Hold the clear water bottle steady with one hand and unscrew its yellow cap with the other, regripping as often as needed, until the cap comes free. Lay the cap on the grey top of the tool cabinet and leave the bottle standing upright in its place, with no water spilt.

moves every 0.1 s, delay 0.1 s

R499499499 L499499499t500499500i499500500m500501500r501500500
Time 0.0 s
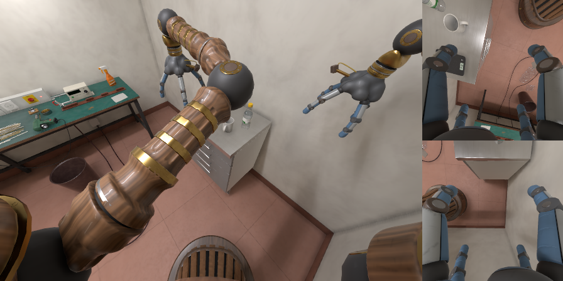C549 R627596371488599513599512496195t500390679i609500679m500609679r391500679e664543263 L463598423503600505521504402196t500610679i610500679m500390679r390500679e508543328

R497500501501500501500t500506500i494500500m500494500r506500500 L500499498501501500500t500494500i494500500m500506500r506500500
R495503503503500502500t500512500i489500500m500489500r511500500 L502500498501503500500t500488500i488500500m500512500r512500500
R491509508506500504500i489500500m500489500r511500500 L506501498503507500500t500489500i488500500m500512500r512500500
R487515513508500507500t500509500i489500500m500489500r511500500 L509501497505511499500t500491500i489500500m500511500r511500500
R483519518510500510500t500506500i489500500m500489500r511500500 L513501497506514499500t500494500i489500500m500511500r511500500
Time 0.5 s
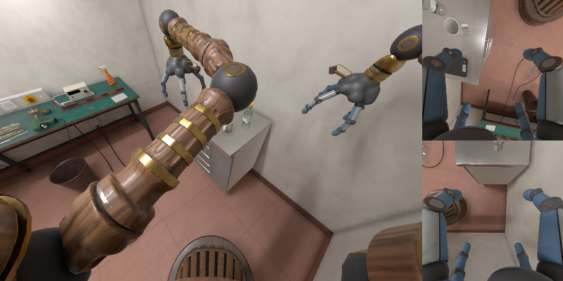C549 R624601376482596520598519497174t500403679i597500679m500597679r403500679e666550263 L466599423505599509511508401173t500597679i596500679m500404679r404500679e512543325

R481522522513501511500t500505500i489500500m500489500r511500500 L515501497506516500500t500495500i489500500m500511500r511500500
R479524523514501511500t500505500i489500500m500489500r511500500e504546498 L516502497507516501500t500495500i489500500m500511500r511500500e513499487
R479525523514500512500t500507500i496500500m500496500r504500500 L516502496507516501500t500493500i489500500m500511500r511500500
R479525523514500512500t500508500i496500500m500496500r504500500 L516502496507517501500t500492500i489500500m500511500r511500500
R478525524515501512500t500508500i497500500m500497500r503500500e496554498 L515503497507517501500t500491500i488500500m500512500r512500500
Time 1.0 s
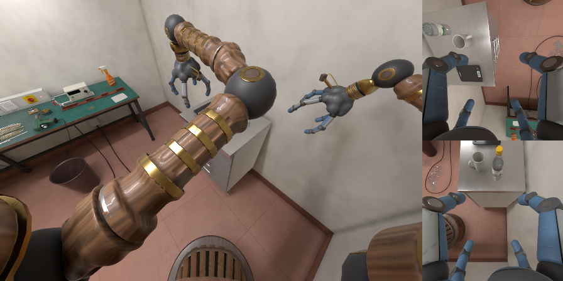C549 R612614390463583542592540504152t500413679i585500679m500585679r415500679e667575262 L475600422508598520479521405147t500587679i580500679m500420679r420500679e519542317

R478525524515501512500t500503500i488500500m500488500r512500500e493553499 L516502497507516502500t500491500i488500500m500512500r512500500
R479526524514500512500t500498500i499500500m500499500r501500500 L516502496508516502500t500491500i488500500m500512500r512500500
R479526524514501513500t500499500i499500500m500499500r501500500 L516502496508516502500t500491500i488500500m500512500r512500500
R478526524514501512500t500502500i504500500m500504500r496500500 L516502497508516503500t500491500i488500500m500512500r512500500
R478527524514501512500 L516502497508516504500t500491500i488500500m500512500r512500500e512505485
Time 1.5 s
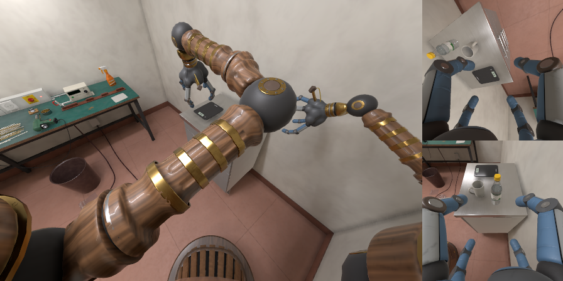C549 R601627405447559561581557516145t500416679i580500679m500580679r420500679e660605262 L485602421512594531449533420116t500573679i562500679m500438679r438500679e527545308

R478527524515501512500 L515502497508515504500t500489500i488500500m500512500r512500500
R478527524515501512500e467558506 L516502497508515504500t500488500i488500500m500512500r512500500
R478526525514500512500 L516503496508516504500t500488500i487500500m500513500r513500500
R478526525513500512500 L515503497509515505500t500487500i494500500m500506500r506500500
R478526524513501512500 L516502497509514505500t500487500i494500500m500506500r506500500
